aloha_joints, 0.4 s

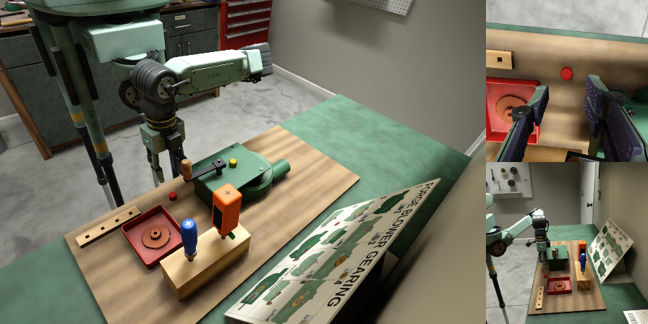R joints -54 105 65 132 62 98 91, 524 -91 119, 0 0 -100, -9 100 0, 42. Torso joints 616. Camera 994 -318 623, -51 54 -68, 67 74 8
[-0.935, 1.828, 1.129, 2.308, 1.079, 1.706, 1.590, 0.35, 0.616]

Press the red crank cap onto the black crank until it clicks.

[-0.931, 1.777, 1.231, 2.361, 1.180, 1.656, 1.657, 0.35, 0.616]
